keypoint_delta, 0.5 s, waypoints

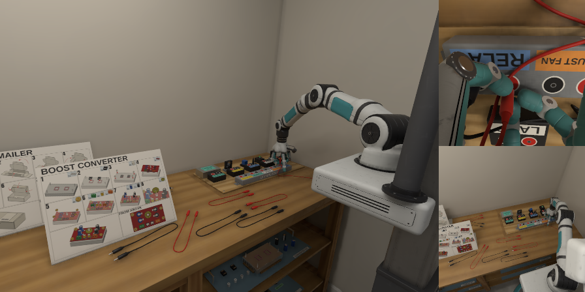R 407 519 1426, 5 100 5, -95 4 30, 11, tips 0 -12 132, 101 -33 138, 8 11 132, -8 11 132, -102 -33 138. Base. Camera 570, 1 28 96, 100 -4 0

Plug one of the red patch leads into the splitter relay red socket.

R502504499490500505510500499t500511493i495502504m494492494r506491493l507502504 B500500500
